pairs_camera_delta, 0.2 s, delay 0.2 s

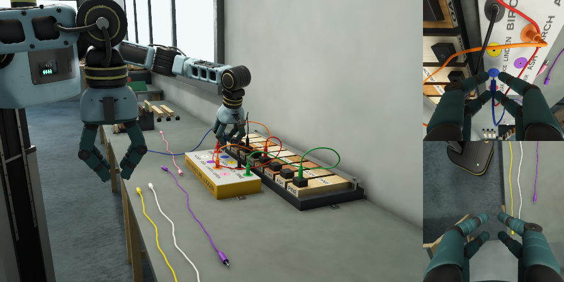R -155 42 571, -1 94 35, 97 -8 25, 14, tips 19 -15 131, 19 15 131, -19 15 131, -19 -15 131. L 51 0 1162, -9 83 55, -94 11 -33, 14, tips 19 15 131, 19 -15 131, -19 -10 131, -19 8 130. Base. Camera 419, -2 -96 -27

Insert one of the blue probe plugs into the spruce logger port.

R: position x=+0 y=+0 z=+0 rotation rx=-0.1 ry=+0.0 rz=+0.0 grip=+1 thumb thumb_x=+0 thumb_y=+0 thumb_z=+1 index index_x=+0 index_y=+0 index_z=+0 middle middle_x=+0 middle_y=+1 middle_z=+0 ring ring_x=+0 ring_y=-1 ring_z=+0 | L: position x=+0 y=+5 z=+2 rotation rx=-0.1 ry=+0.0 rz=+0.0 grip=-1 thumb thumb_x=+0 thumb_y=+0 thumb_z=+0 index index_x=+0 index_y=-1 index_z=+0 middle middle_x=-3 middle_y=+10 middle_z=-4 ring ring_x=-1 ring_y=-9 ring_z=-4 | base forward=+0 left=+0 turn_left=+0.0
